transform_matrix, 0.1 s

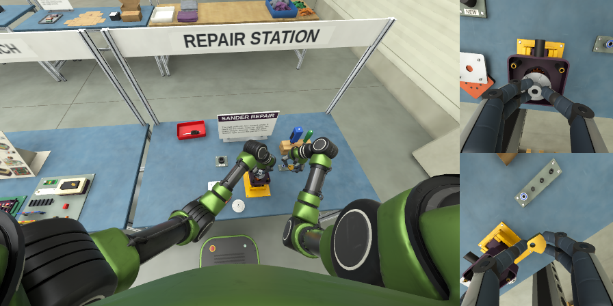R 471 -354 174, -1 -2 -100, -56 -83 2, 21, tips 0 -21 145, 12 18 146, -12 17 146. L 456 -193 159, 0 5 -100, 2 -100 -5, 11, tips 0 15 145, 12 -13 146, -12 -14 146. Base. Head -4 58. Camera 103 -7 944, 53 -4 -85, -7 -100 0
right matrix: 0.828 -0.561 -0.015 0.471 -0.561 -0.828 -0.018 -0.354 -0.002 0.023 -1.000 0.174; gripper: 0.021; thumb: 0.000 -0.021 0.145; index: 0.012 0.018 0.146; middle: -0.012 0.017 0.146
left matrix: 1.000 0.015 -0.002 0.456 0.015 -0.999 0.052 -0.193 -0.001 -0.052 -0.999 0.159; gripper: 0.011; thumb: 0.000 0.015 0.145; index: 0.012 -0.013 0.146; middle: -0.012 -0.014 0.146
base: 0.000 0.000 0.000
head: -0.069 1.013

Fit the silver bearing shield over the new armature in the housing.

right matrix: 0.828 -0.561 -0.014 0.471 -0.561 -0.827 -0.019 -0.354 -0.001 0.024 -1.000 0.174; gripper: 0.007; thumb: 0.000 -0.005 0.139; index: 0.012 0.001 0.140; middle: -0.012 0.005 0.141
left matrix: 1.000 0.015 -0.001 0.457 0.015 -0.999 0.052 -0.192 -0.001 -0.052 -0.999 0.152; gripper: 0.000; thumb: 0.000 0.005 0.141; index: 0.012 -0.006 0.144; middle: -0.012 -0.005 0.144
head: -0.070 1.013
